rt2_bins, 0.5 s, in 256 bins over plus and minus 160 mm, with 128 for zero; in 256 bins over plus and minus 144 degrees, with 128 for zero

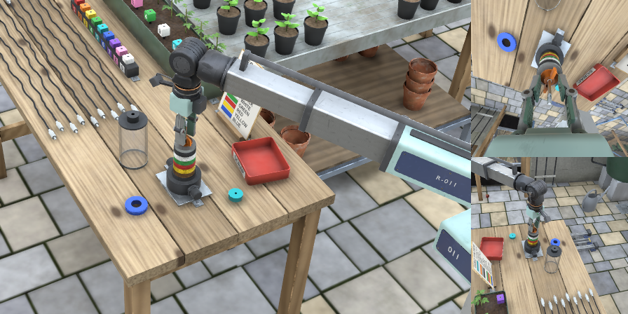R 518 -649 175, 0 0 -100, -89 -45 0, 32. Base. Camera 1253 625 1421, -43 -61 -67, -85 52 7

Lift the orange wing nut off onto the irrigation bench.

0 128 128 128 128 128 97 80 128 128 128
